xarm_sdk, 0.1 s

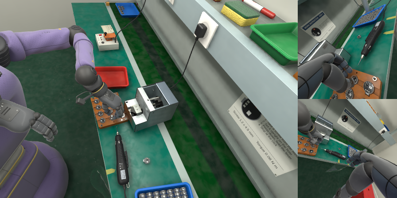R 411 49 220, 0 0 -100, 100 0 0, 83, tips 17 -11 104, 26 92 107, 7 92 107. L 551 263 50, 0 0 -100, -100 -1 0, 14, tips 17 -25 106, 26 -55 106, 7 -55 106. Camera 698 -120 676, -2 63 -77, 97 21 15
right.set_servo_cartesian([411.0, 48.5, 219.8, -179.9, 0.1, 90.0])
right.set_gripper_position(850)
right.move_thumb(16.7, -10.8, 104.2)
right.move_index(26.3, 91.7, 106.6)
right.move_middle(7.2, 91.7, 106.6)
left.set_servo_cartesian([551.3, 262.9, 49.6, -179.9, 0.1, -89.4])
left.set_gripper_position(144)
left.move_thumb(17.0, -25.3, 105.6)
left.move_index(26.3, -54.9, 106.3)
left.move_middle(7.2, -54.9, 106.3)

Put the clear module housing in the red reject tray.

right.set_servo_cartesian([411.2, 48.6, 219.7, -179.9, 0.1, 90.0])
left.set_servo_cartesian([551.4, 262.7, 38.9, -179.9, 0.1, -89.9])
left.move_thumb(16.8, -25.4, 105.7)
left.move_index(26.3, -55.2, 105.8)
left.move_middle(7.2, -55.2, 105.8)
